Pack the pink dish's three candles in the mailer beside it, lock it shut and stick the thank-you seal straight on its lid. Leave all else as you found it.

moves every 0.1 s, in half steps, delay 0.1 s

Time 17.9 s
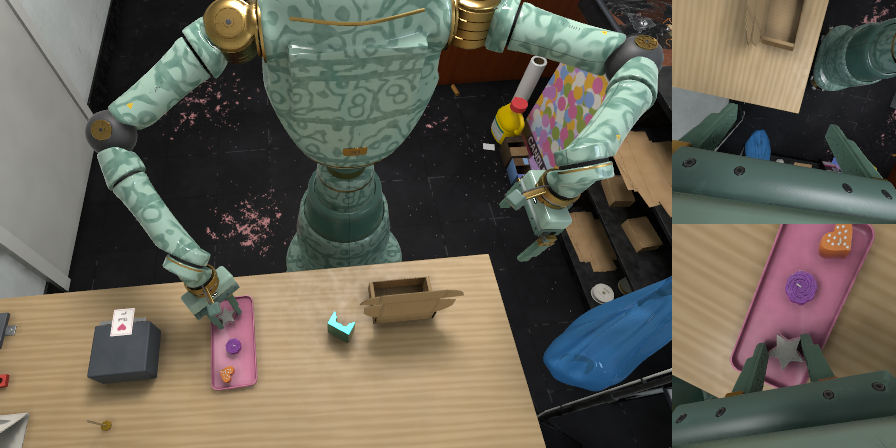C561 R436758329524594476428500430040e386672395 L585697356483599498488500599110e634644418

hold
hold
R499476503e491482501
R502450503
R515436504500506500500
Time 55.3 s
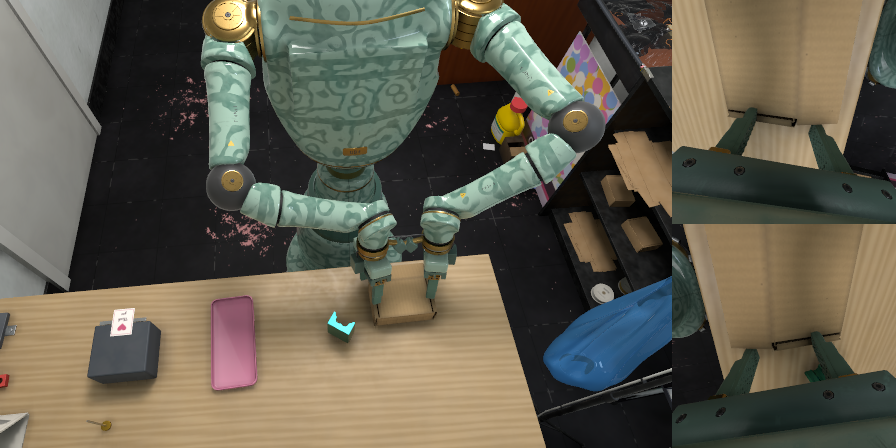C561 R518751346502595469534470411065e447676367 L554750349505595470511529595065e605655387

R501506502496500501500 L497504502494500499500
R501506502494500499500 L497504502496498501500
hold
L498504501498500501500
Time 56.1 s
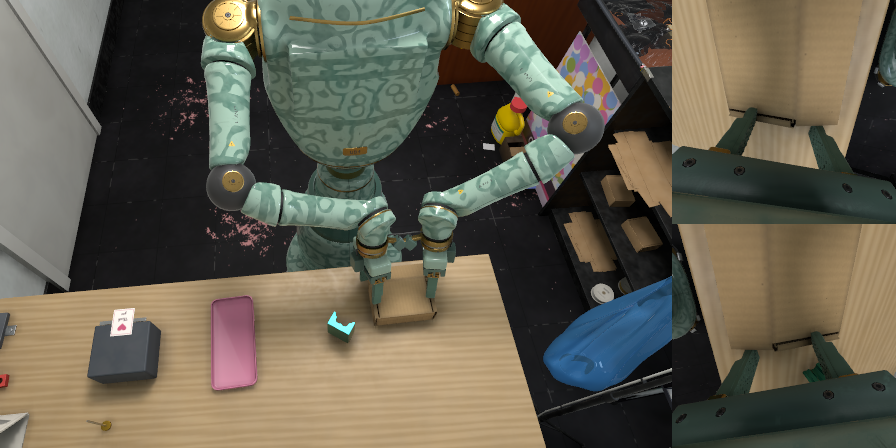C561 R518751345503593462534464413065e447676367 L554751349506593463512537592065e605657388

R502508496484500499500 L497506495484500499500e506528508
R504508495483500497500 L498508494484498499500
R504508495483500497500 L498508494484498499500
R505508494486502497500e509506503 L497508492484500499500
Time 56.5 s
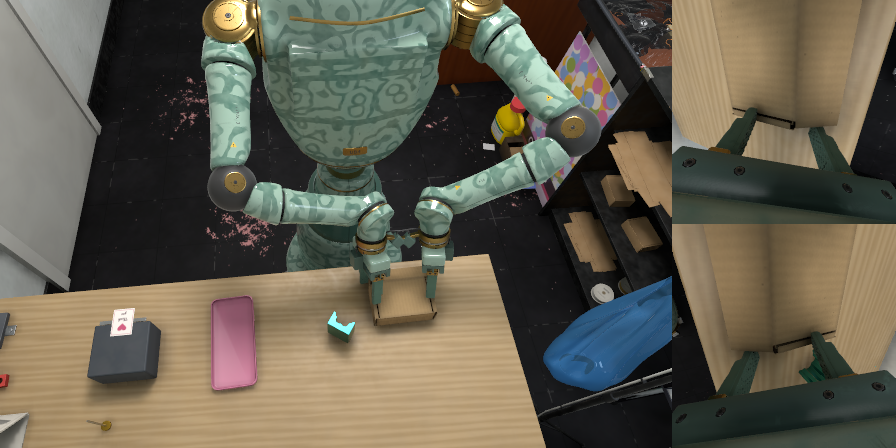C561 R518752344504587450534452419065e448679368 L554751348508587451513548587065e607662389

R504508492486502497500 L498508489484500499500
R506508491486500497500 L498506489484498499500
R505506494491500497500 L497506492490498500500
hold
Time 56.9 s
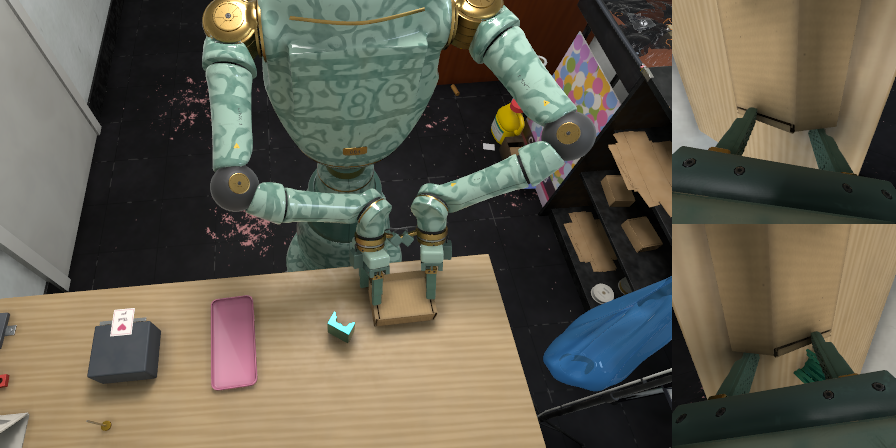C561 R518753343505581442533444424065e448680369 L554752347509581442514556581065e606665390

hold
R504504499502502499500
R503504501
R497498499 L501502497
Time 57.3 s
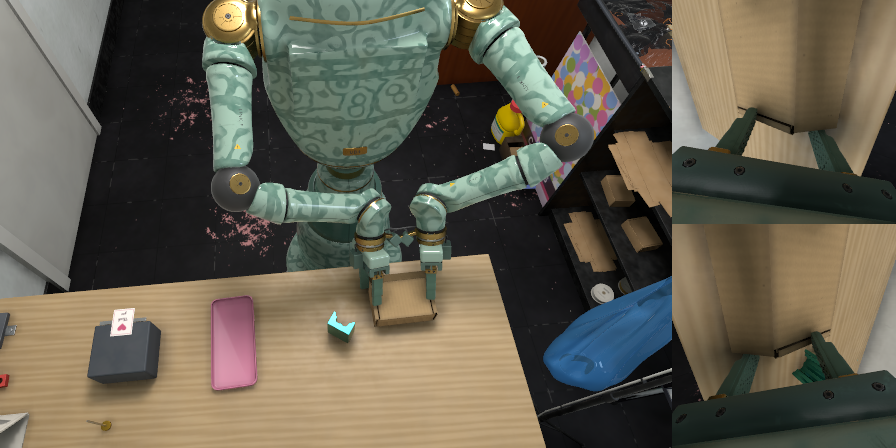C561 R518753343505581442533443424065e449680369 L554752347509581442513557581065e606666390

R487488499 L503500498
R476464497 L506498498
R471442493495502496481 L506496501
R468436486482508488500 L505494504503500501500
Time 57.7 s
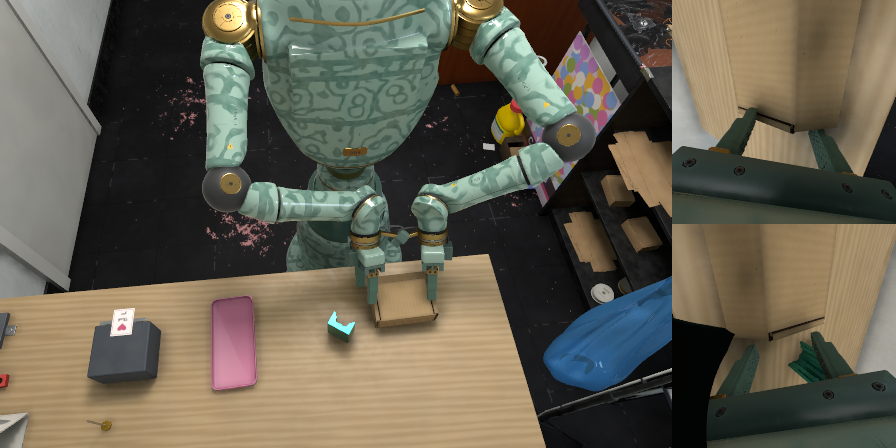C561 R513744342507579439530440426046e443676367 L555752346509581443513556582065e607665391

R462442477471516479464e453490499 L504494502506502501500
R450452474463518475500e446502506 L501496502511502502500
R437462475461516476500e437512514 L499496503516502501500
R419476485470512482500e423506519 L498492504516504501500
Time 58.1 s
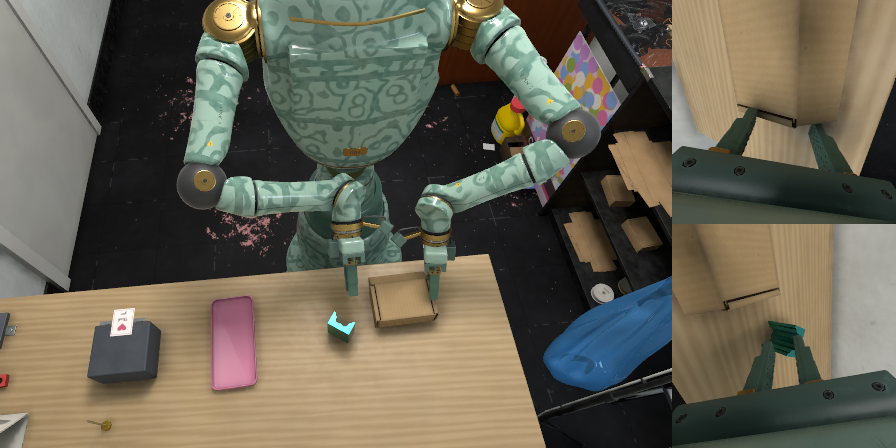C561 R503735337510562422512421440024e430676368 L555751347508586449514550586065e608662390

R402488495480506489500e411494522 L496492505518504502500
R393496501488502496500e406484526 L498492504520504501500
R393500501490502500500e410478531 L497492502520504501500
R395500502490500500500e414476537 L498492504519504504500
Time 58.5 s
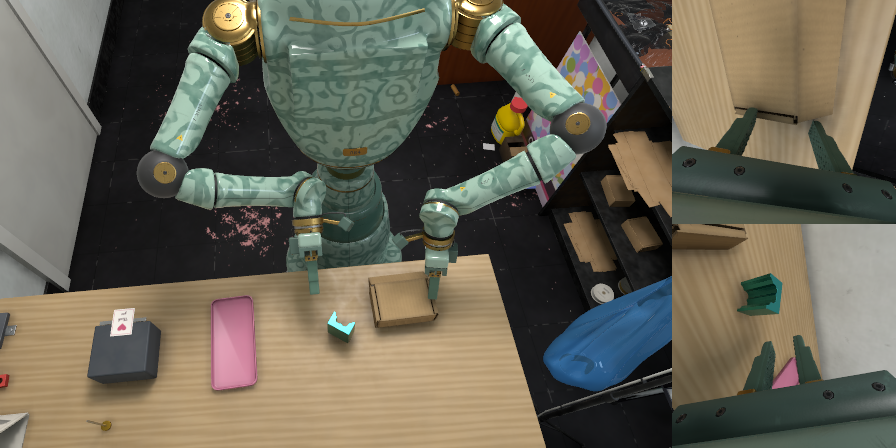C561 R477733337511551415506414449024e410673375 L555749348505593463516535592065e607656389

R395500502490500500500e415472542 L499492506519504504500
R396500504492500498500e412478556 L499492506521504502500
R395500502492500498500e412484570 L498492504520504501500
R393500503490502500500e418488581 L495492503520502501500
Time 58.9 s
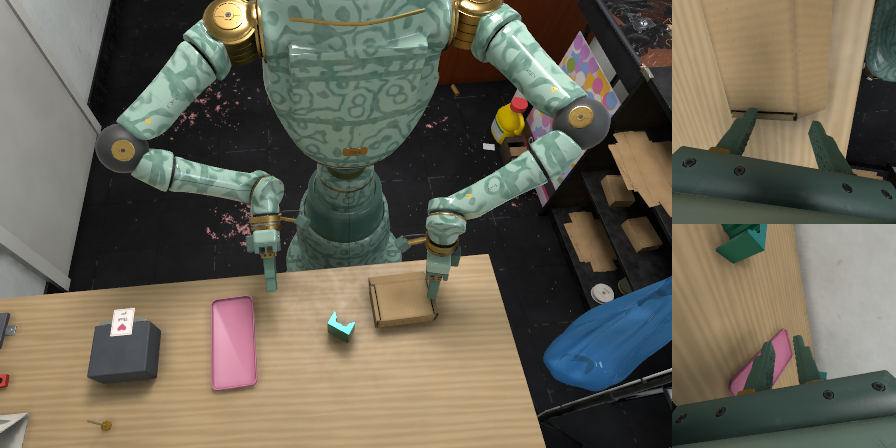C561 R454733338511545411505411455024e390668387 L554748349503598478518521596065e606652387

R393500503491500501500e428480582 L493490500521498502510
R395500502493500500500e436476583 L487492495517494503500
R395500502492500498500e447474578 L482494491514490503515
R393500503490500500500e457472571 L478496489511486502500
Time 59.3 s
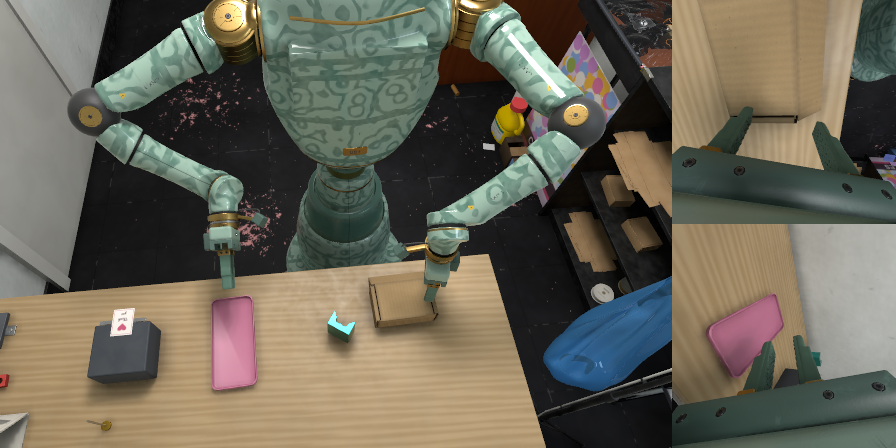C561 R433734339511540409505409460024e376662406 L552746347502599490514510599085e601651385

R395498502490500500500e464478571 L476496487507482503509
R396498504492500498500e473478563 L475498485507482503500
R396498504492500498500 L475496485507484503508
R396498504492500498500 L478498486506484501500
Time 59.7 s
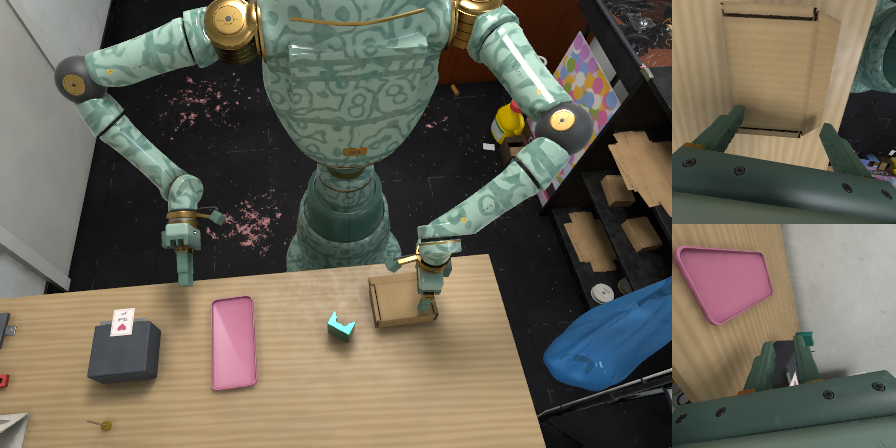C561 R407734340511533406504406467024e370657420 L545745344501600496499504600102e595652382

R396500504490500500500 L481498486506484501508
R396500504490500500500 L482498491504486502500
R402498502493500500500 L484498491503490501500
R422498503494500499500 L488498494503492501500
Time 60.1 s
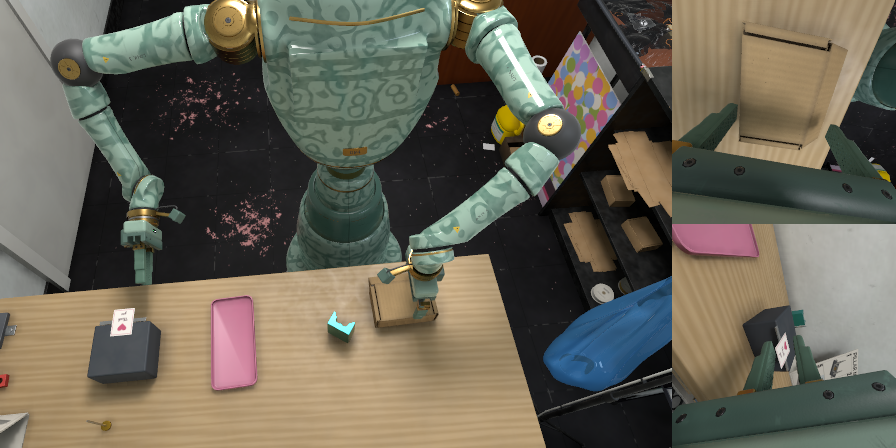C561 R386734341512528405504404472024e368654426 L542745342501600499490501599110e590653380

R443498503494500499500 L492498496501494502500
R470500502
hold
hold
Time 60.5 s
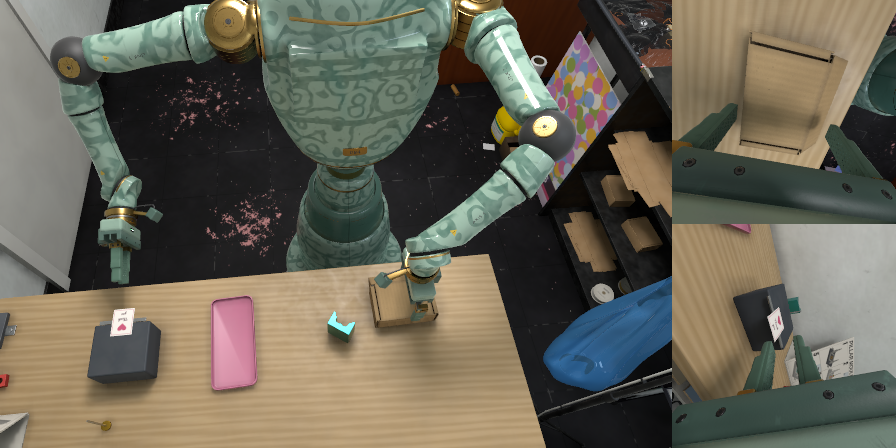C561 R378734341512526404503403474024e368654426 L541745341500600500487500599110e590653380

R503498501
L503502501
R501504494 L503512501
R503510486 L504520499500498500500
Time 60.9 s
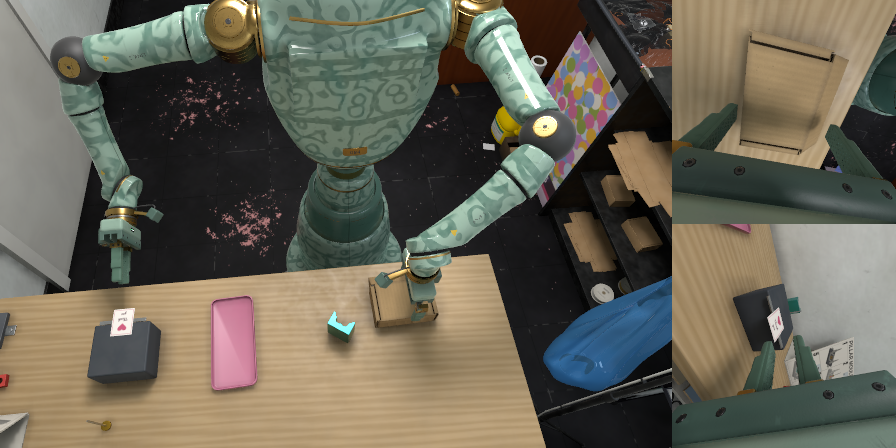C561 R379734341512526404503403474024e368655425 L541746341500600500487500599110e590654380

R504516481 L503518501
R504520478500502500500 L501514502500500500496
R506522477 L499510503
R506520477 L500508500500500500496
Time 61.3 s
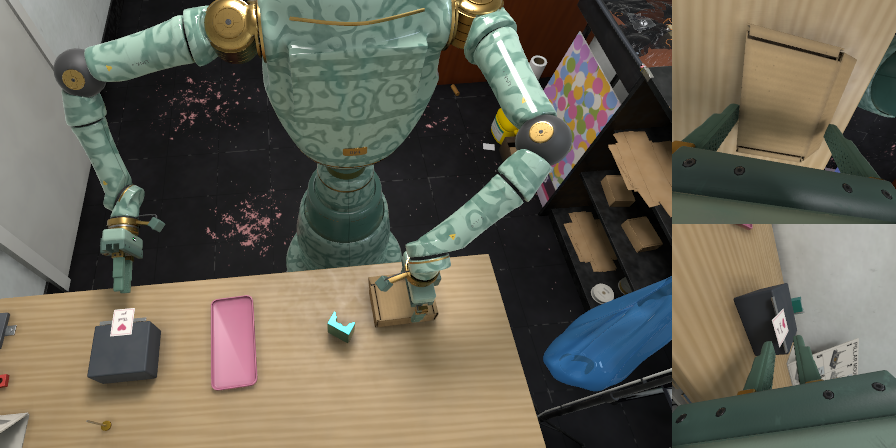C561 R380739335511526404503403474024e370659420 L541750341500600500487500599102e589656380

R502514479 L502506499
R502510482 L500506500500500500497
R503506486 L502506499
R503504486 L501510497500500500496
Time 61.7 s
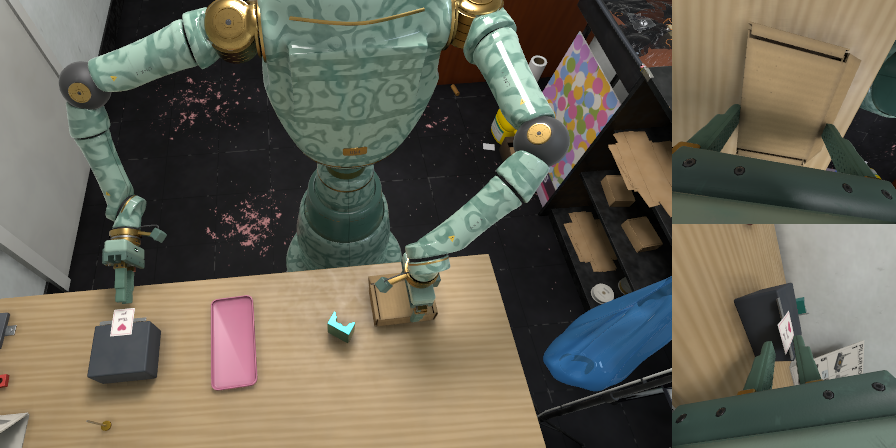C561 R380741331511526404503403475024e372662416 L541750341500600500487500599100e589657380

R503504486 L501512497
R501502484 L502516496
R501502484e505500487 L502518496
R503500486500502500496 L502520496497500499496
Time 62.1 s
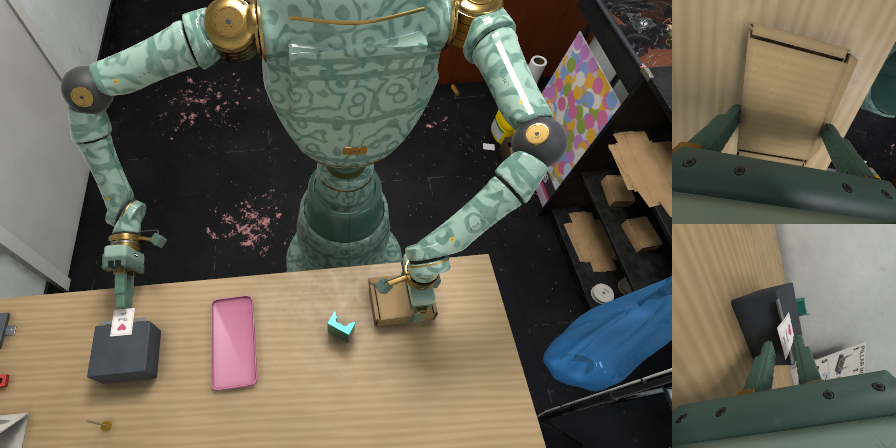C561 R380742328511526404503403475024e373663413 L541751341500600501487499599098e588658380

R502500489 L501522494
R502500492500500500497 L502522496497500499496
R501500494 L502520496
R501500497 L502520496497500499496
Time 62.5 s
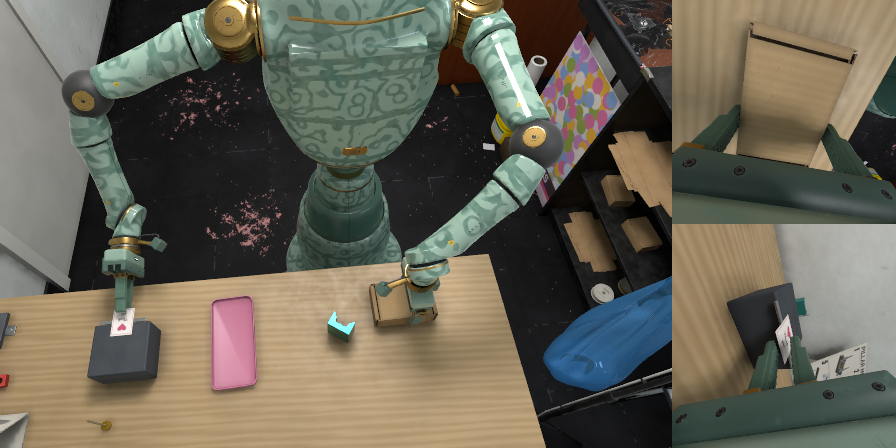C561 R381742327511525404503403475017e373663412 L541753340500600501487499599095e587660380

hold
R502498499 L501508502500498500496
L501506502
R500498500500500500496 L501506502500500500496
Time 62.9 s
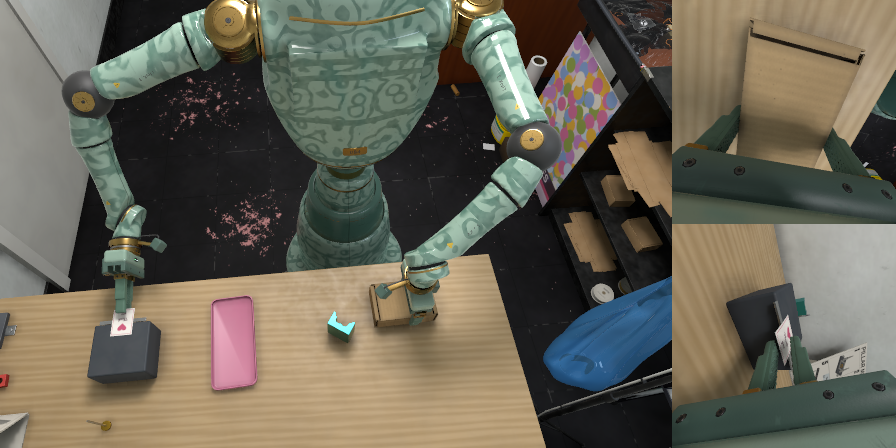C561 R381742326511525404503403475017e373663412 L541754339500600500487500599091e587661380

hold
R500500500500500500497
hold
R500500500500500500497
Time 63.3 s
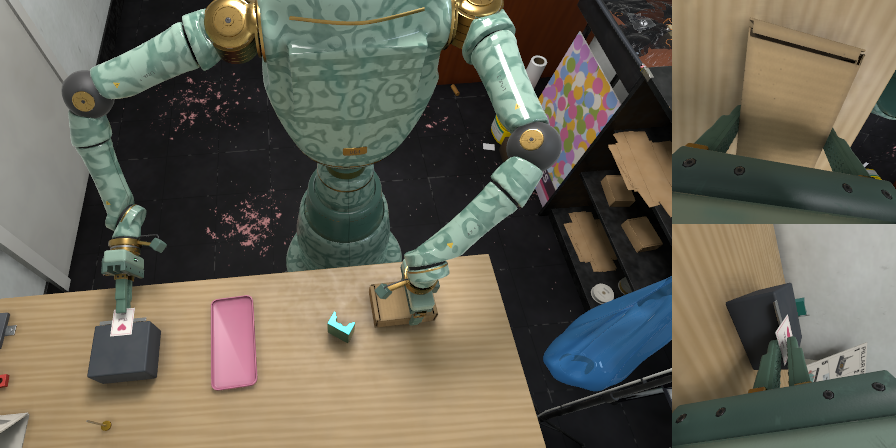C561 R381742326511525404503403475003e373663412 L541754339500600500487500599091e587661380

hold
R502498499500500500497
hold
hold
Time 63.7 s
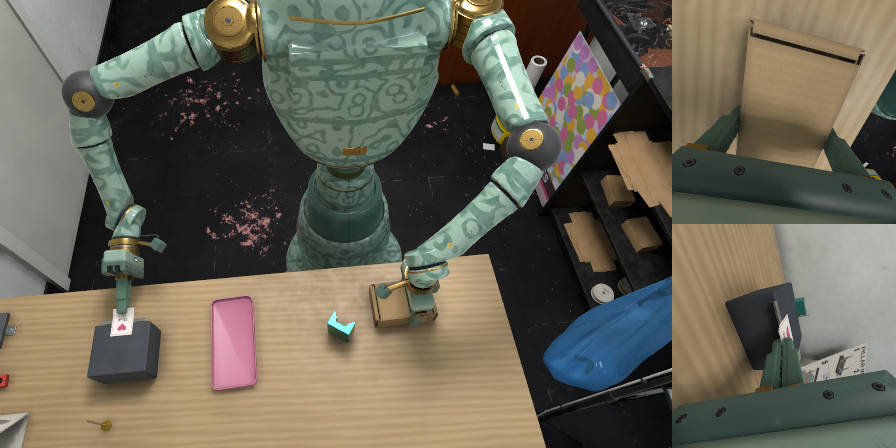C561 R380742326510525404503403475000e373663412 L541754339500600500487500599091e587661380

L500500500
hold
hold
hold
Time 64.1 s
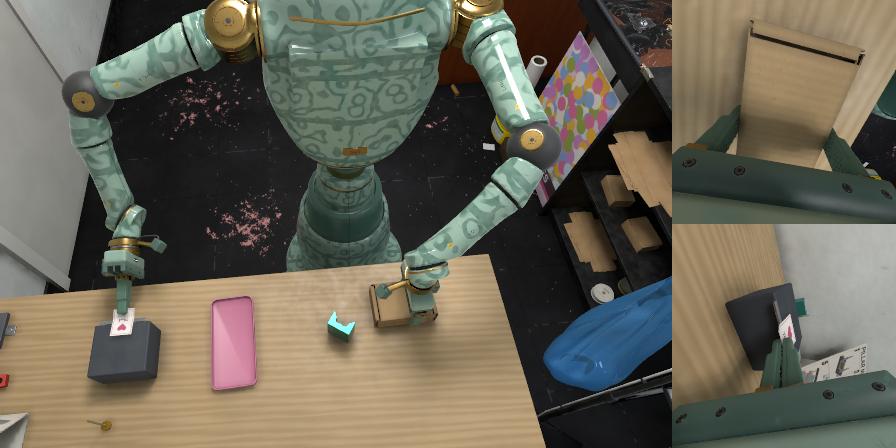C561 R381742326511525404503403475000e373663412 L541754339500600500487500599091e587661380

L500500500500500500515
hold
hold
hold
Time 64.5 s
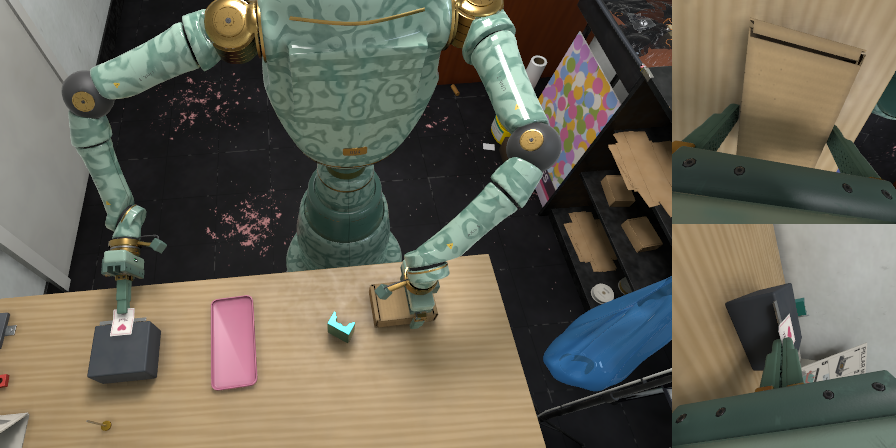C561 R381742326511525404503403475000e373663412 L541755339500600500487500599106e587661380

R499496503 L501492502
R500490507 L501474502
R499484513 L503456498
R499478516 L512442492
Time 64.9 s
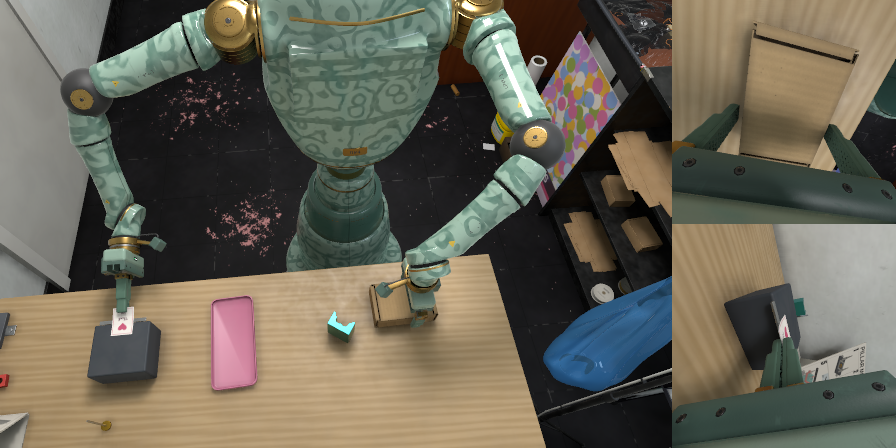C561 R381739328510526404503403475000e372661414 L542748339500600500487500599106e588657380

R497478517 L523440484
R498480521 L535454473
R497476527 L539470468500500500464
R497472531 L531482474
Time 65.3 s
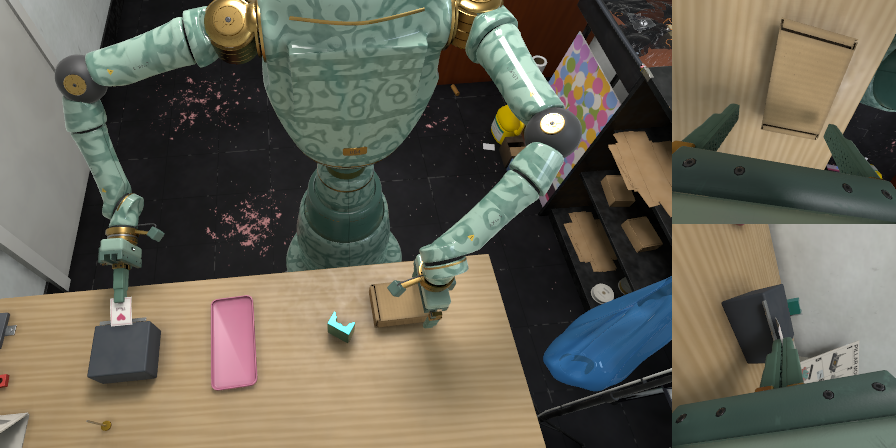C561 R380735332510526404503403474000e370657420 L548739333500600500487500599101e593652381

R509474530 L524488479499500498460
R538482523 L521492481499500498463
R567488512 L521494481500500500460
R588494505503500501500 L521494481500500500466
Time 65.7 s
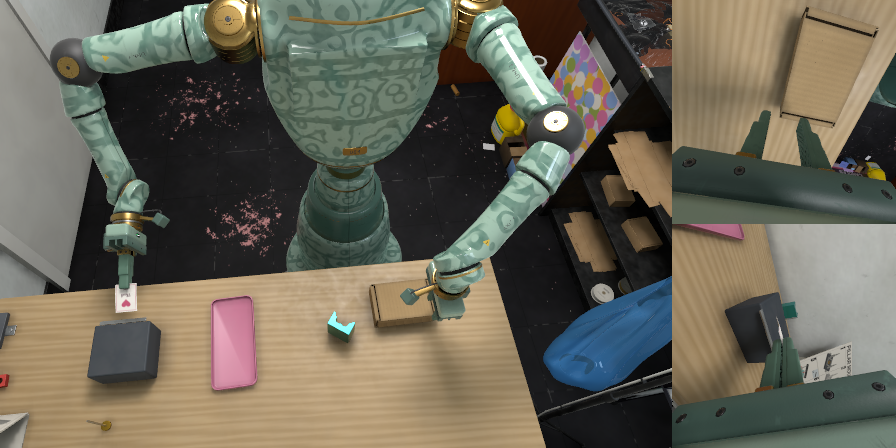C561 R388731337510526404503403474000e368654425 L553737329500600500487500599021e593652381

R600500501 L516494484
R604502499
R604502499500498500500 L502500499
R604502499e521526449
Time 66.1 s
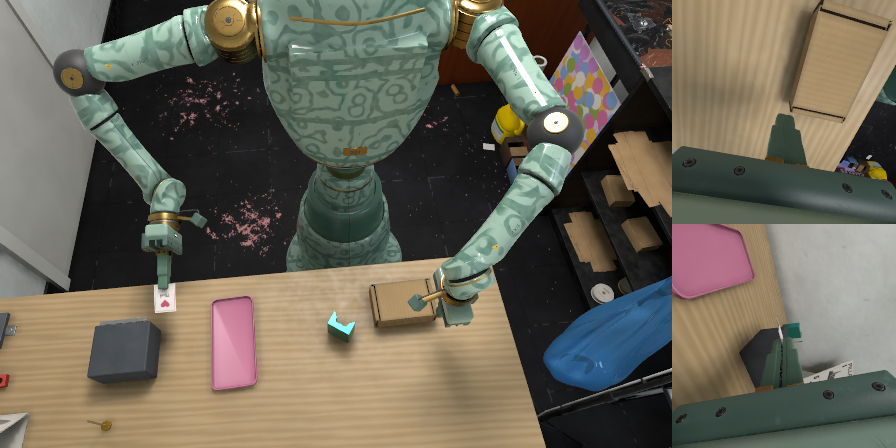C561 R410731336511527404503404473000e371659418 L555736326500600500487500599000e593652381

R604500499e526528443
R604500499502500499500
R604502499
R604502499
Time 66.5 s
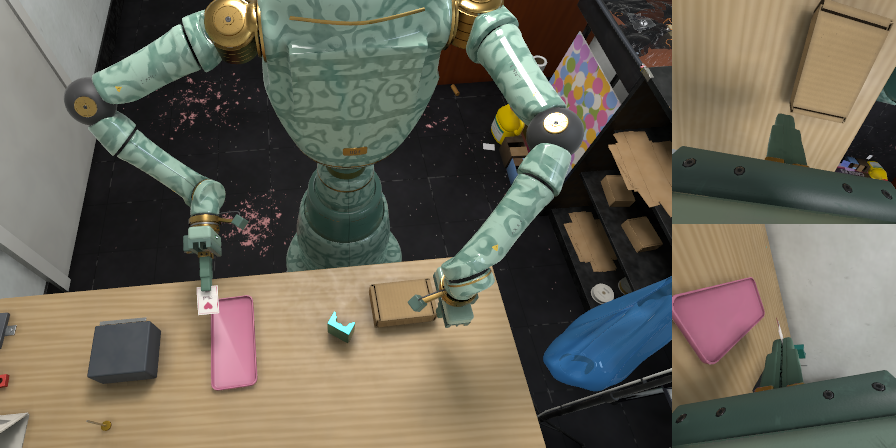C561 R434731336511528405503404472000e377666405 L555736326500600500487500599000e593652381

R605500501e551546443
R602500500e556544444
R604500499503500501500e562546450
R604500499e566548455
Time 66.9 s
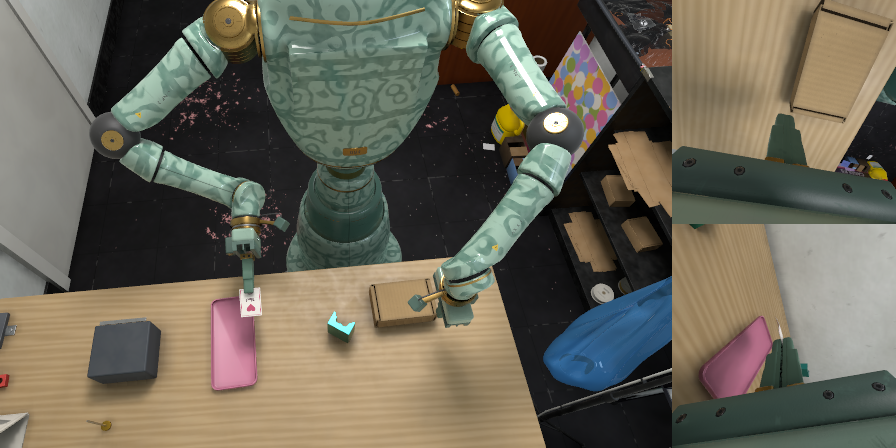C561 R457732335511529405503404472000e390677393 L555736326500600500487500599000e593652381

R602500500e572548460
R602500500500498500500e575546465
R602502500e582544470
R602502500502500499500e585542475
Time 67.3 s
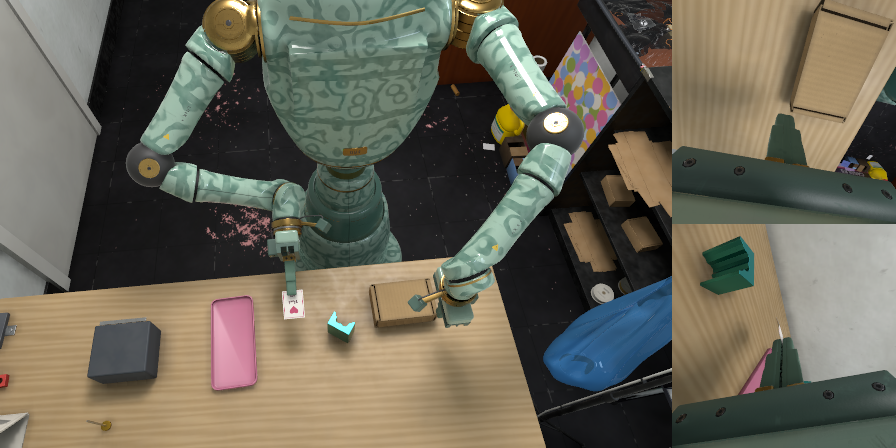C561 R483732334511529405504404471000e407687385 L555736326500600500487500599000e593652381

R605500501e588538480
R603500502e591534484
R602500500e591528488
R602502500503498501500e592522492
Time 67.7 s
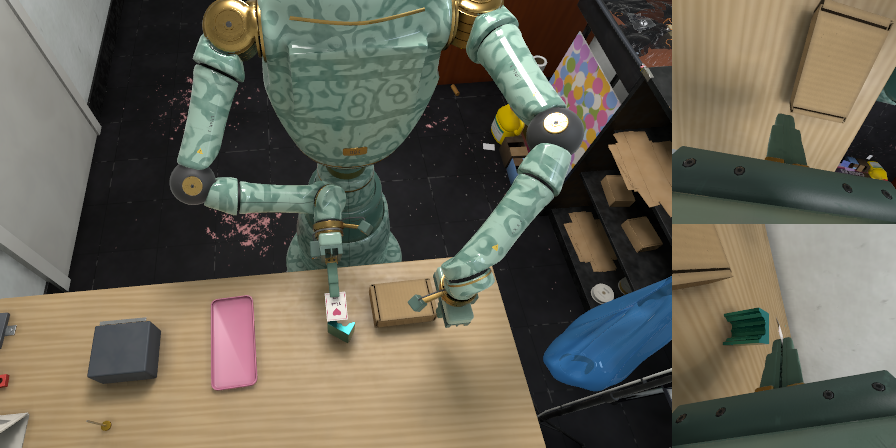C561 R503732334511529405503404471000e427695381 L555736326500600500487500599000e593653381

R603502502e595516497
R602500503e596512502
R594506510e592510510
R580518528e580516520
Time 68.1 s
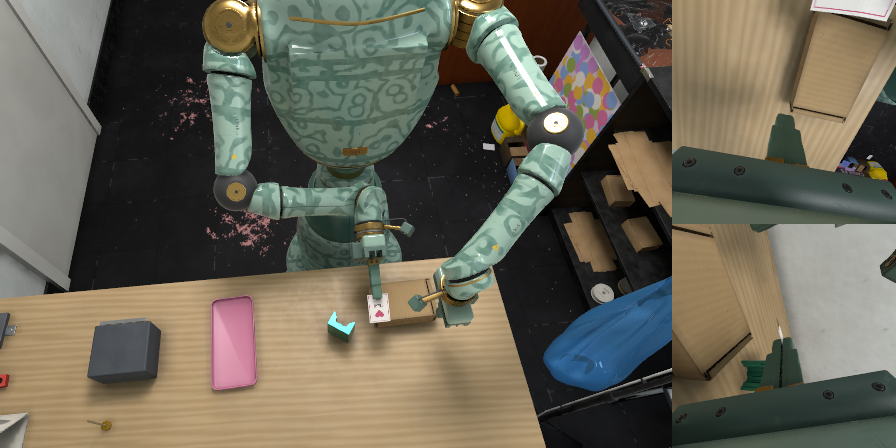C561 R526733334512530405504405470000e449699381 L555736326500600500487500599000e593652381

R562526540
R541528542
R524522535
R510510518
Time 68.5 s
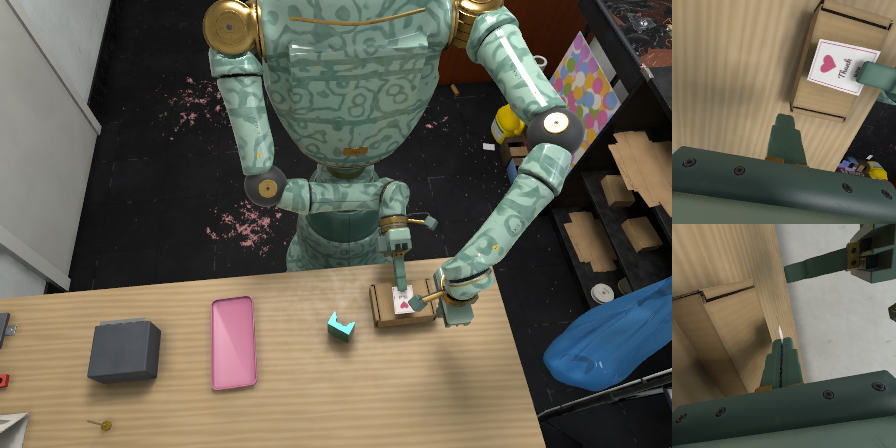C561 R536739343512530405504405470000e460703387 L555736326500600500487500599000e593653381

R501502504
hold
hold
R498506501 L483500514
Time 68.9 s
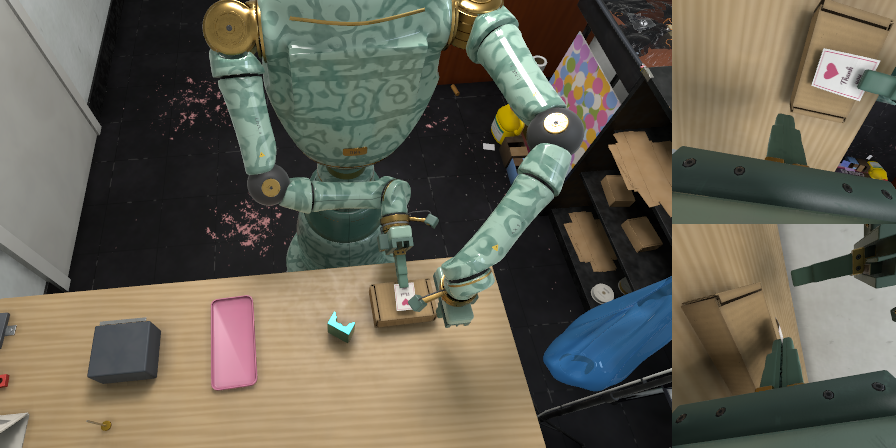C561 R536739343512530405504405470000e460703387 L555736326500600500487500599000e593653381

R499514503 L462504526e489488495
R499516503 L443514530
R499516503 L430522529
R499516503 L439528518
